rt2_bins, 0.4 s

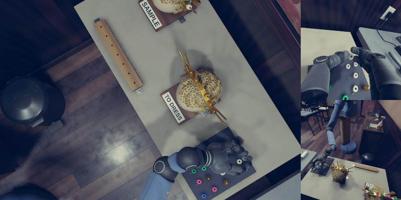R 484 -1091 98, -4 -84 -53, -94 -14 30, 6, tips 0 -16 175, 15 8 175, -15 17 178. Base. Camera 574 -758 1520, 9 1 -100, -2 -100 -1

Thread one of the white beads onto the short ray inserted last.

0 121 127 156 120 95 172 255 128 128 128 128 128 128 128 128 128 128 128 128
